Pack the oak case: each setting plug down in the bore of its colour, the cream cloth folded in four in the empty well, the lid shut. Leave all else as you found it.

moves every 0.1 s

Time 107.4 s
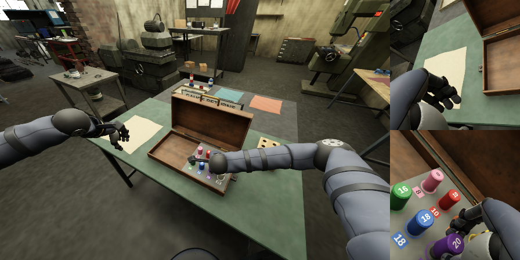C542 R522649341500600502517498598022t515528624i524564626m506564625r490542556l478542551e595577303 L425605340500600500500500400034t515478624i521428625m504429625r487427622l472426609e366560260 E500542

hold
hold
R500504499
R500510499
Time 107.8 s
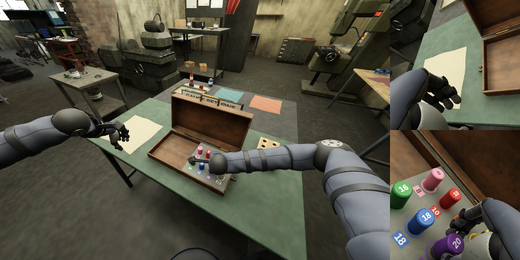C542 R522649341500600502517498598022t515528624i524564626m506564625r490542556l478542551e595578303 L425605340500600500500500400034t515478624i521428625m504429625r487427622l472426609e366560260 E500542

R500512500
R500511500t501514496i499491497m500493497r500501500
Rt500505499i500497499m500497499
Rt500499500i500501500m500501500r500499500
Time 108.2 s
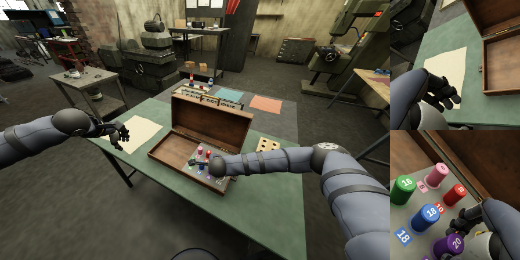C542 R522654341500600502517498598023t515527624i524565626m506565625r490543556l478542551e594580303 L425605340500600500500500400034t515478624i521428625m504429625r487427622l472426609e366560260 E500542

R500501500t500498500i500502500m500502500r500499500
Rt500497500i499503500m500503500
Rt500496500i499504500m500504500
Rt500494500i500508500m500508500r500500503l500500503
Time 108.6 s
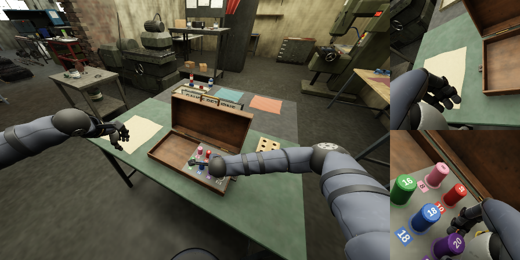C542 R522654341500600502517498598031t515523624i523569626m506569626r491542556l478541551e594580303 L425605340500600500500500400034t515478624i521428625m504429625r487427622l472426609e366560260 E500542

Rt500496500i500506500m500506500r500499503l500499503
Rr500499507l501498506
Rl500499503
R500497500l500500503e499495502
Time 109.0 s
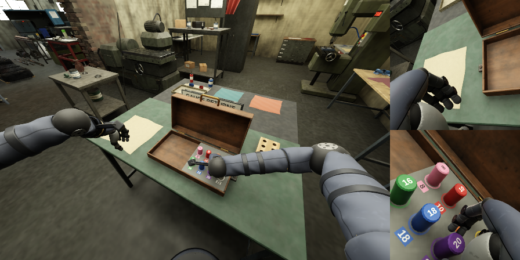C542 R522654341500600502517498598039t514520624i523574626m506574626r491541563l478540556e594580303 L425605340500600500500500400034t515478624i521428625m504429625r487427622l472426609e366560260 E500542

R500484500r499500502l500500502e501488503
R501470500r499500502e505483502
R505460500500500499500r500500502e510479500
R512456499l500500501e517476496
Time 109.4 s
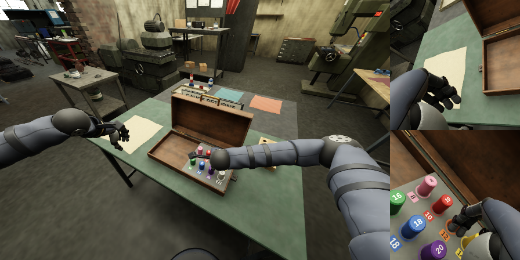C542 R523642341500600503517497598040t515520624i523574626m506574626r490541565l478540558e596573304 L425605340500600500500500400034t515478624i521428625m504429625r487427622l472426609e366560260 E500542

R525459499500498500500e528474487
R537465499499496500500e539474477
R545469500499495500500l501499501e542477469
R548472500499495500500e544481462
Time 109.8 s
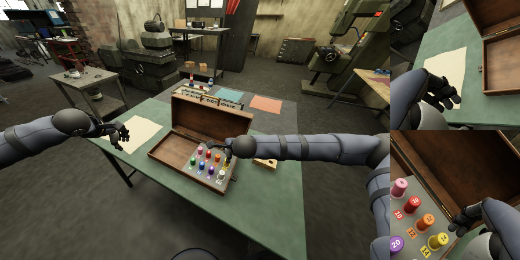C542 R540625341500600502511498599040t515520624i523574626m506574626r490541566l479539560e611562294 L425605340500600500500500400034t515478624i521428625m504429625r487427622l472426609e366560260 E500542

R548472500499495500500e541483458
R548472500499496500500e536485456 Le500498501
R548472500499496500500e532487454
R547473499499495500500
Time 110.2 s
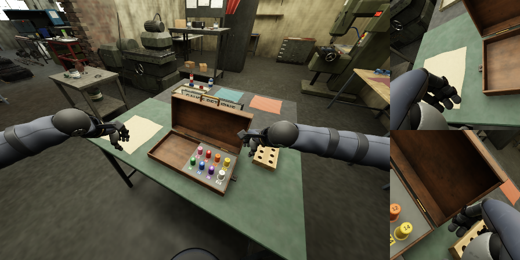C542 R561613341500600501504499600040t515520624i523574626m506574626r490541566l479539560e628556275 L425605340500600500500500400034t515478624i521428625m504429625r487427622l472426609e366560260 E500542

R545474500499496500500
R540478500499497500500
R524487500500498500500
R507496500
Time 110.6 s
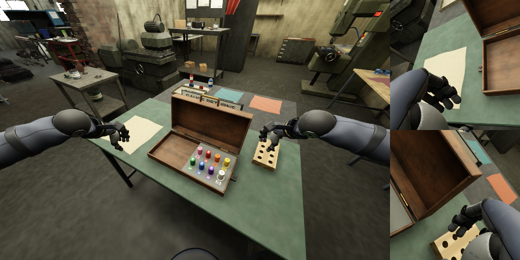C542 R575605340500600501500499600040t515520624i523574626m506574626r490541566l479539560e634555261 L425605340500600500500500400034t515478624i521428625m504429625r487427622l472426609e366560260 E500542

hold
hold
hold
hold
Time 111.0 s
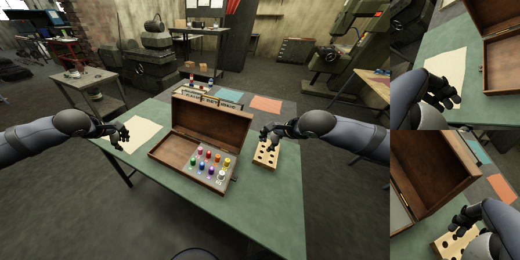C542 R575605340500600500500500600040t515520624i523574626m506574626r490541566l479539560e635555260 L425605340500600500500500400034t515478624i521428625m504429625r487427622l472426609e366560260 E500542

hold
hold
R500500500
hold
hold
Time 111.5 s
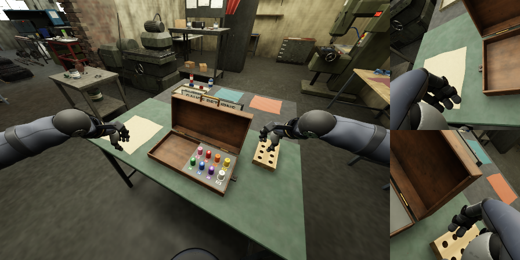C542 R575605340500600500500500600040t515520624i523574626m506574626r490541566l479539560e635555260 L425605340500600500500500400034t515478624i521428625m504429625r487427622l472426609e366560260 E500542

hold
Rt500499500i500501500
Rt500493502i500509502m500505501r499500503l500500501
Rt500481501i499519501m499516501r499501525l501498514
Rt501474499i498526498m499525500r496526550l499510538
Rt501477497i498519498m498525499r497556549l494541545
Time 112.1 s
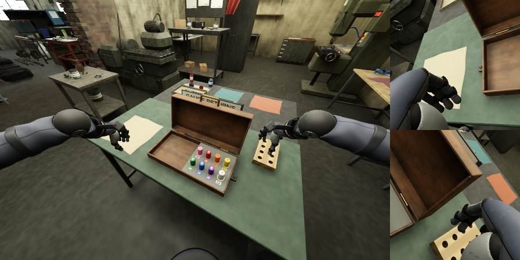C542 R575605340500600500500500600065t514507626i523589627m506585627r490539583l480536570e635555260 L425605340500600500500500400034t515478624i521428625m504429625r487427622l472426609e366560260 E500542

Rm499516498r499556527l490562527
Rt500494499i499505499r501538505l492553503
Rr501517498l500523495
Rr500509499l502509495
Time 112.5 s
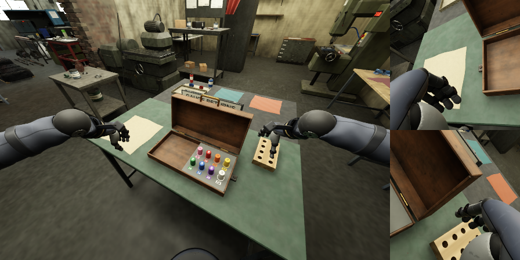C542 R575605340500600500500500600096t515488623i521606624m504606625r488603622l471601604e635555260 L425605340500600500500500400034t515478624i521428625m504429625r487427622l472426609e366560260 E500542

hold
B500500503
B500500509
B500500518
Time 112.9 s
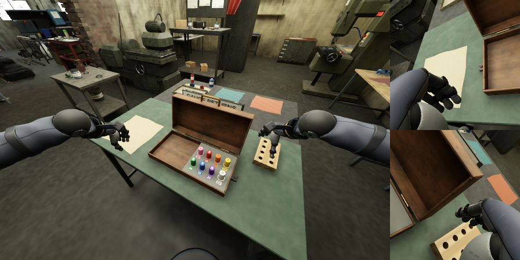C542 R575605340500600500500500600096t515488623i521605624m504606625r488607622l473601604e634555260 L425605340500600500500500400034t515478624i521428625m504429625r487427622l472426609e366560260 E500542

B500500527
B500500535
R498500500 L498500499 B500500543
L498500499500499500500 B500500551
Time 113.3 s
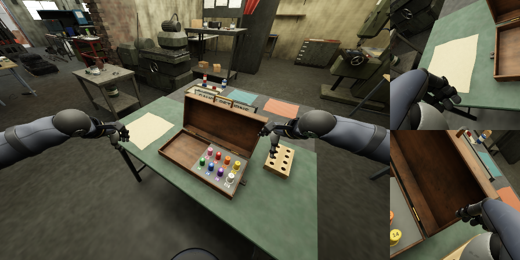C542 R575605340500600500500500600096t515488623i521605624m504606625r488607622l473601604e634555260 L425605340500600500500500400034t515478624i521428625m504429625r487427622l472426609e366560259 E500542

R499500500 B500500558
R499500500500499500500 B500500564
B500500569
B500500573
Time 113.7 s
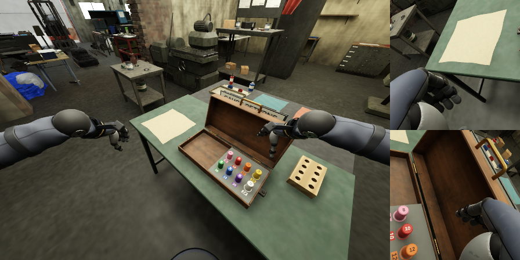C542 R575606340500600500499500600096t515488623i521605624m504606625r488607622l473601604e634555260 L425605340500600500501500400034t515478624i521428625m504429625r487427622l472426609e366560259 E500542

B500500576
B500500579
R500499500 B500500581
L499500499 B500500581
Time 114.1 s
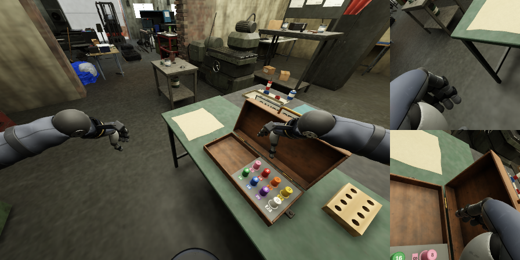C542 R575606341500600500499500600096t515488623i521605624m504606625r488607622l473601604e634555260 L425605340500600500500500400034t515478624i521428625m504429625r487427622l472426609e366560259 E500542

B500500580
B500500578
B500500575
L501499500 B500500571
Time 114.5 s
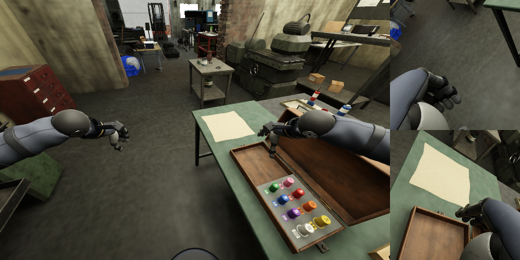C542 R575605341500600500499500600096t515488623i521605624m504606625r488607622l473601604e635555260 L425605340500600500500500400034t515478624i521428625m504429625r487427622l472426609e366560259 E500542

B500500567
B500500561
B500500555
B500500547
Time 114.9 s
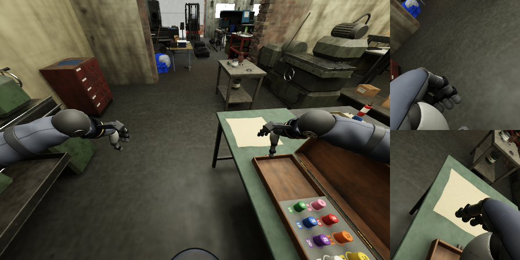C542 R575605341500600500499500600096t515488623i521605624m504606625r488607622l473601604e635555261 L425605340500600500500500400034t515478624i521428625m504429625r487427622l472426609e366560259 E500542

R501500499 L501500500 B500500540
B500500531
B500500523
L501500500 B500500513
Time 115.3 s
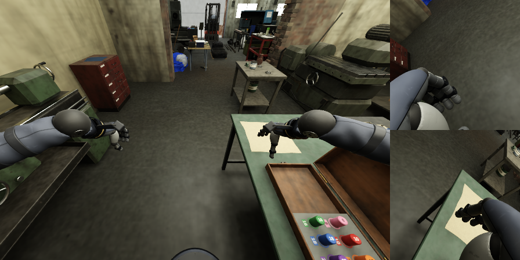C542 R575605340500600500499500600096t515488623i521605624m504606625r488607622l473601604e635555260 L425605340500600500501500400034t515478624i521428625m504429625r487427622l472426609e366560259 E500542

R502500499500501500500 L502500501
B504500500
R501500500500500500500 B510500500
L500500501 B517500500
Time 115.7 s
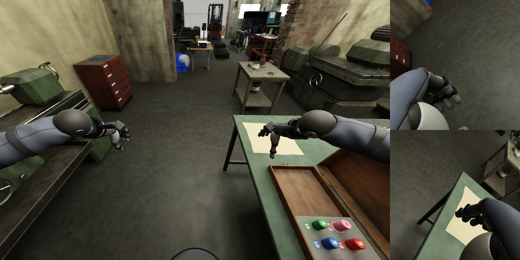C542 R575605341500600501500499600096t515488623i521605624m504606625r488607622l473601604e635555262 L425605341500600500501500400034t515478624i521428625m504429625r487427622l472426609e366560262 E500542

B524500500
B530500500
B536500500
B542500499
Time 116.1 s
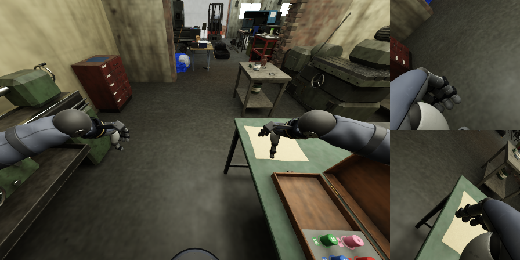C542 R575605340500600500500500600096t515488623i521605624m504606625r488607622l473601604e635555261 L425605340500600500500500400034t515478624i521428625m504429625r487427622l472426609e366560260 E500542

B547500499
B552500500
B556500500
B560500500
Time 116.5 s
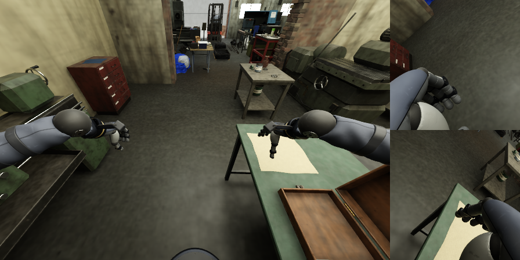C542 R575605340500600500500500600096t515488623i521605624m504606625r488607622l473601604e635555261 L425605340500600500501500400034t515478624i521428625m504429625r487427622l472426609e366560260 E500542

B564500500
B567500500
B569500500
B570500500
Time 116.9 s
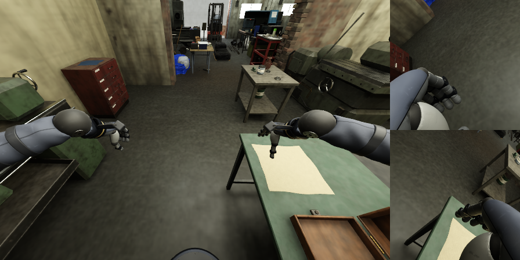C542 R575605340500600500500500600096t515488623i521605624m504606625r488607622l473601604e635555260 L425605340500600500501500400034t515478624i521428625m504429625r487427622l472426609e366560260 E500542

B571500500
B572500500
B571500501
B570500501
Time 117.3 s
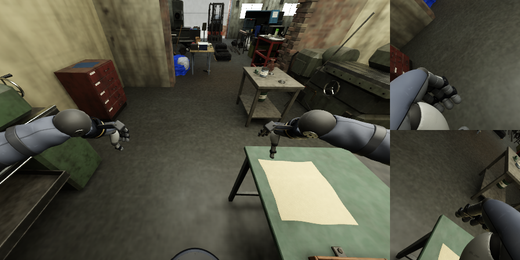C542 R575605340500600500500500600096t515488623i521605624m504606625r488607622l473601604e635555260 L425605340500600500500500400034t515478624i521428625m504429625r487427622l472426609e366560260 E500542

B569500500
B566500500
B563500500
B560500500
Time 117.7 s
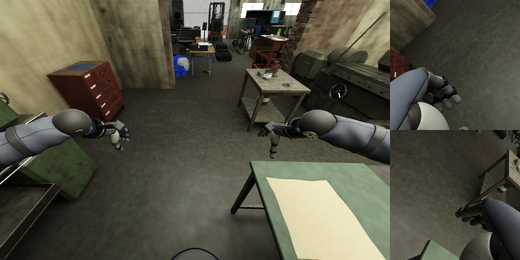C542 R575605340500600500500500600096t515488623i521605624m504606625r488607622l473601604e635555260 L425605340500600500500500400034t515478624i521428625m504429625r487427622l472426609e366560259 E500542

B556500500
B551500500
B546500500
B541500500
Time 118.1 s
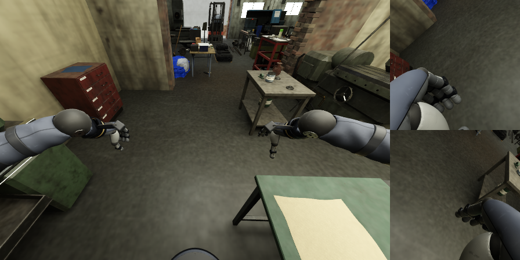C542 R575606340500600500500500600096t515488623i521605624m504606625r488607622l473601604e635555260 L425605340500600500500500400034t515478624i521428625m504429625r487427622l472426609e366560259 E500542

B535500500
B529500500
B523500500
B516500500
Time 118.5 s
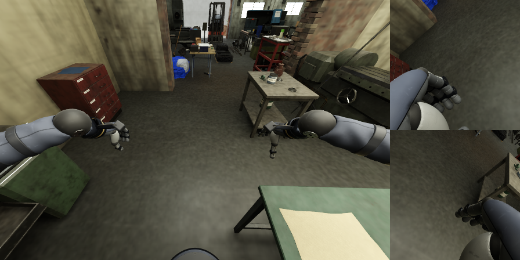C542 R575606340500600500500500600096t515488623i521605624m504606625r488607622l473601604e635555260 L425605340500600500500500400034t515478624i521428625m504429625r487427622l472426609e366560259 E500542

B509500500
hold
B501500496
B500500490
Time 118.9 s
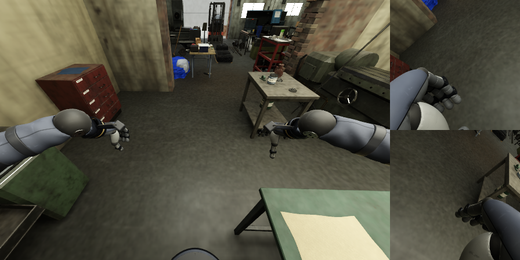C542 R575605340500600500500500600096t515488623i521605624m504606625r488607622l473601604e635555260 L425605340500600500500500400034t515478624i521428625m504429625r487427622l472426609e366560260 E500542

B500500483
R501501501 B500500477
R502501500 L502500501500501500500 B500500471
B500500465
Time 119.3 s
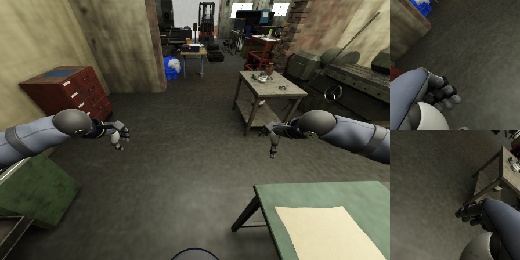C542 R575606340500600500500500600096t515488623i521605624m504606625r488607622l473601604e635555260 L425605340500600500500500400034t515478624i521428625m504429625r487427622l472426609e366560259 E500542

B500500460
B500500454
B500500449
B500500444
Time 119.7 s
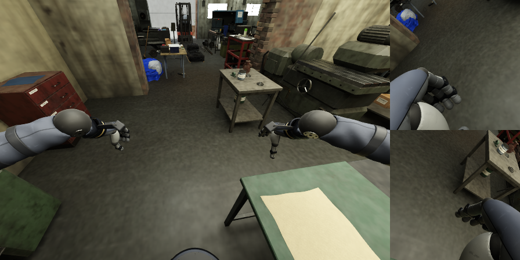C542 R575605340500600500500500600096t515488623i521605624m504606625r488607622l473601604e635555260 L425605340500600500500500400034t515478624i521428625m504429625r487427622l472426609e366560260 E500542

L501500500 B500500440
R501500499 L501500500 B500500436
B500500432
B500500429
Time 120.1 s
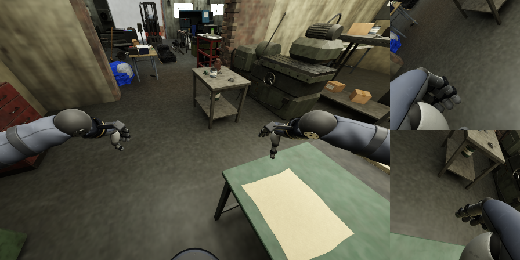C542 R575606340500600500500500600096t515488623i521605624m504606625r488607622l473601604e635555260 L426605341500600500500500400034t515478624i521428625m504429625r487427622l472426609e366560260 E500542

B500500425
B500500423
L501499500 B500500420
R501499499 B500500419
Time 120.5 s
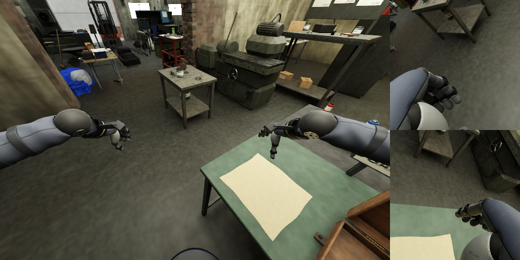C542 R575606340500600500500500600096t515488623i521605624m504606625r488607622l473601604e635555260 L426605341500600500500500400034t515478624i521428625m504429625r487427622l472426609e366560260 E500542

B500500417
B500500416
B500500416
B500500416
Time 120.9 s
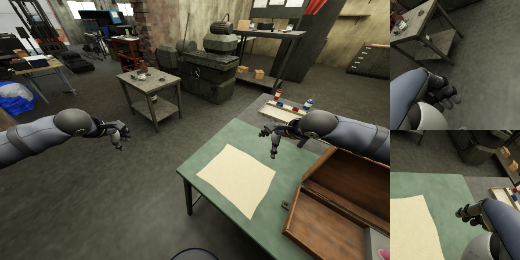C542 R576605340500600500500500600096t515488623i521605624m504606625r488607622l473601604e635555259 L426605341500600500500500400034t515478624i521428625m504429625r487427622l472426609e366560260 E500542

B500500416
B500500417
B500500419
B500500421
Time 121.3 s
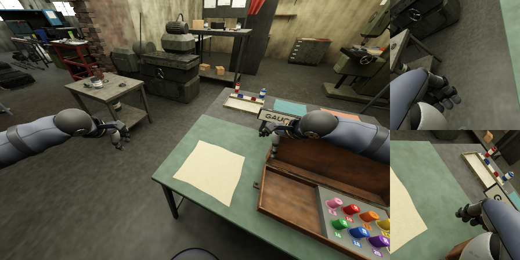C542 R576605340500600500500500600096t515488623i521605624m504606625r488607622l473601604e635555259 L426605341500600500500500400034t515478624i521428625m504429625r487427622l472426609e366560260 E500542

B500500423
B500500426
B500500429
R499500500 B500500433
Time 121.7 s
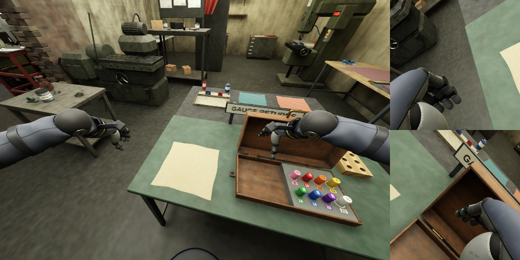C542 R576605340500600500500500600096t515488623i521605624m504606625r488607622l473601604e635555259 L426605341500600500500500400034t515478624i521428625m504429625r487427622l472426609e366560260 E500542

B500500437
L499500499 B500500442
B500500447
B500500451
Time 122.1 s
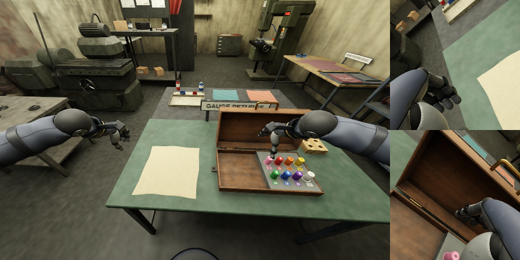C542 R575605340500600500500500600096t515488623i521605624m504606625r488607622l473601604e635555260 L425605340500600500500500400034t515478624i521428625m504429625r487427622l472426609e366560260 E500542

B500500456
B500500462
R499500500 L499500500 B500499468
B500499474
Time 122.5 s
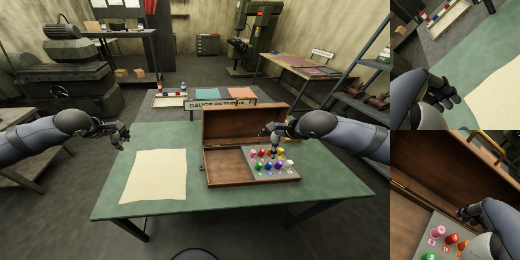C542 R575605340500600500500500600096t515488623i521605624m504606625r488607622l473601604e635555258 L425605340500600500500500400034t515478624i521428625m504429625r487427622l472426609e367560262 E500542

B500499480
B500499486
R499500501 L499500499 B500499492
hold
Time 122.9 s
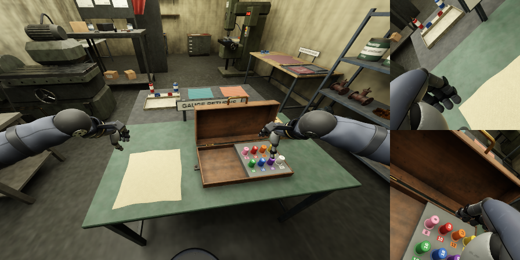C542 R575606340500600500500500600096t515488623i521605624m504606625r488607622l473601604e635555260 L425605340500600500500500400034t515478624i521428625m504429625r487427622l472426609e366560260 E500542

hold
R477507502500499500500t500502501i500497501m500496501r500497500l499497502 L496507500500499500500t500503501i500497501m500497500r500498500l500497500 B500500500
R454515504t500510501i500489501m500488500r500489500l499490505 L493514500t500512501i500489501m500488500r500489500l501490500
R444519505500498500500t500511501i500488501m500488500r500489500l500490504 L489521501500498500500t501515500i500485500m500485500r500487500l501488500
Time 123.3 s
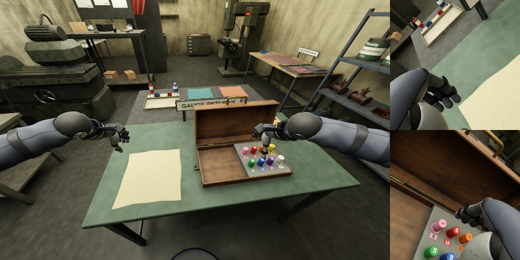C542 R565609341500600500499500600095t515491624i521600626m504601625r488602622l472597606e631556269 L424608341500600500500500400043t514482625i521424626m504424626r487424622l472421610e365560259 E500542

R443519505500498500500t500513501i500490500m500488500r500490499l500496502e473503547 L487526502500497500500r500489500
R444519504500498500500i500497499m500495500r500491500l500498501e468504547 L487526501500497500500r500494500
R445519504500498500500i500497499m500495500r500496500e463507546 L487526500500498500500l500498500
R445519504500498500500t500502498i500497500r500496500 L487527499500498500500l499497500
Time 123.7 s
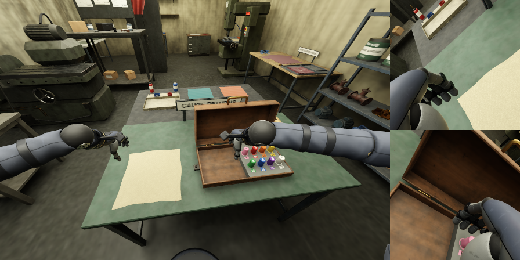C542 R544616343500600500496500600071t515504626i521591625m504590625r488591622l472591608e617558289 L419618341500600500504500400065t515493624i521413625m504413625r487413622l473413609e365563256 E500542

R444518504t500499500i500496500m500496500 L487527500500497500500
R443518505500498500500t500500499i500498500m500499500 L488527501500497500500
R444519505t500504500i500497500m500499500e453513530 L489528500500497500500
R445519504501498500500t500512500i500495500m500498500e449512526 L490528500501496500500
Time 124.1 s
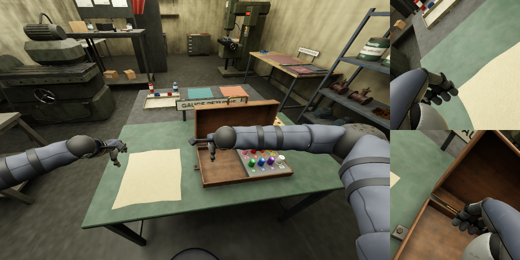C542 R516625345500600499493501600066t515505624i520587625m504587625r488588622l472590609e596564305 L413631341500600499509499400066t515493624i521413625m504413625r487412622l473412610e365565255 E500542

R445519504501498500500t500501500i501501500m499500500e450514521 L491527500501497500500
R445518504501498501500e447514517 L493526500
R445518504500498501500i500503500 L494526500
R447522504500498500500m500501500 L495526500
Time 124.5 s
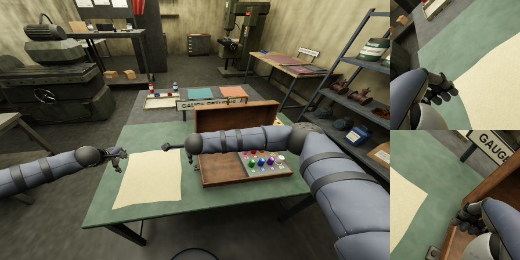C542 R491634347500600499490501600065t515507624i521587625m504587625r488588622l472590609e573570313 L409644341500600500512500401066t515493624i521413625m504413625r487412622l473412610e366568256 E500542

R451527504501498500500 L496526500
R461534503501498501500e460522498 L498525499
R472540502e468522495 L499524499
R485542501e478523493 L500521500
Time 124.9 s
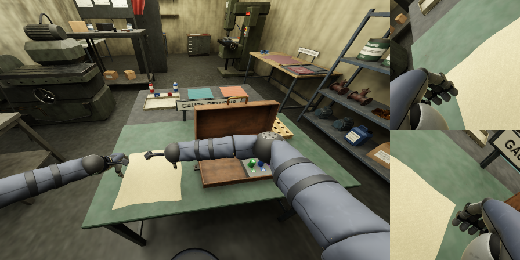C542 R474649348500600500488500599066t515507624i521587625m504587625r488588622l472590609e555580312 L408655341500600500511500401066t515493624i521413625m504413625r487412622l473412610e367572258 E500542

R494538501e487521493 L500516500
R499523500 L501508500
R501508500
L500499500500499500500
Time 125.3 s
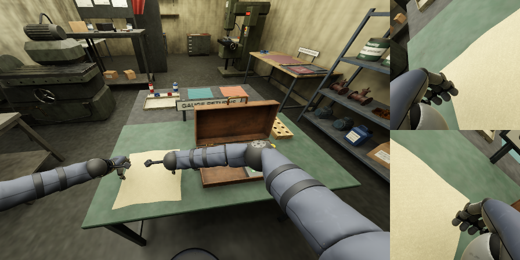C542 R471660349500600500488500599066t515507624i521587625m504587625r488588622l472590609e551585310 L408660341500600500511500401066t515493624i521413625m504413625r487412622l473412610e368574259 E500542

hold
hold
L500500500
hold
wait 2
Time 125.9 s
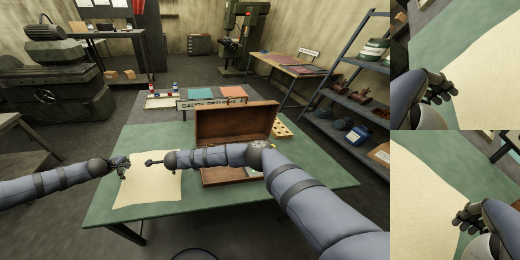C542 R472660349500600500488500599066t515507624i521587625m504587625r488588622l472590609e551585310 L408659341500600500512500401066t515493624i521413625m504413625r487412622l473412610e368574259 E500542

R500510502501500500500 L500510502501500500500
R500519504502500500500e496516494 L500520504502500500500
R500520503e497519492 L500521503
R500516502501500500500e498516493 L500516502501501501500
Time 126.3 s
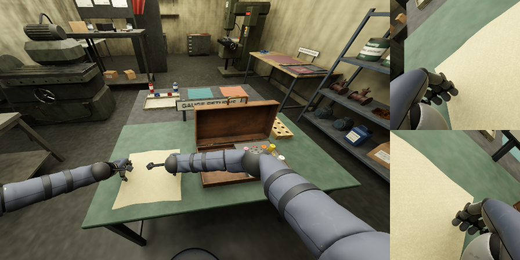C542 R472666350500600502488498599066t515507624i521587625m504587625r488588622l472590609e550591308 L408666342500600502512502401066t515493624i521413625m504413625r487412622l473412610e369577261 E500542

R500513500e498514493 L500513500
R500511499e499512494 L501511499
R500506500 L500506500
R500503500
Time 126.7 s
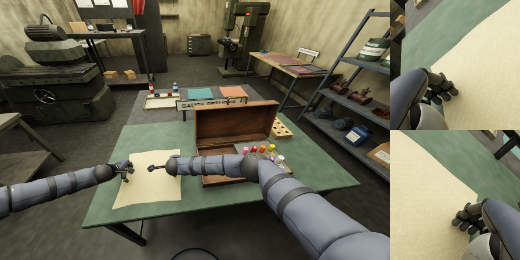C542 R471670351500600502488498599066t515506624i521587625m504587625r488588622l472590609e549595306 L408670343499600502511502401066t515494624i521413625m504413625r487412622l473412610e370579263 E500542

R500503500
Rt500504500i500495500m500496500r500496500l500496500 Lt500494501i500504500m500504500r500504500l500501500
Rt500505500m500495500r500495500 Li500505500m500505500r500505500l500502500
Rt500505500i500495500m500495500r500495500l500496500 Lt500494500i500505500m500505500r500505500l500501499
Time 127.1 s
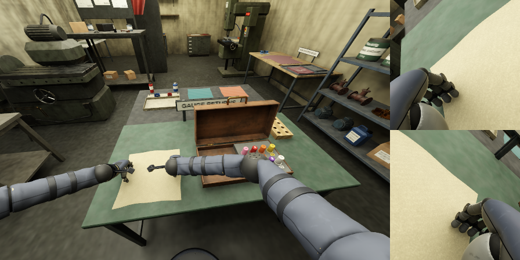C542 R471670351500600502488498599060t515508624i521583625m504583625r488584622l472586609e549595307 L408670343499600502511502401061t515492625i521417625m504417625r487416622l474416611e370579263 E500542

Rt500505500i500495500m500495500r500495500l500495500 Li500505500m500505500r500505500
Rt500505500i500495500m500495500r500495500l500495500 Li500505500m500505500r500505500
Rt500506500i500495500m500495500r500495500l500495500 Lt500495500i500505500m500505500r500505500l499497498
Ri500495500m500495500r500495500l500495500 Lt500494500i500505500m500505500r500505500l499492498
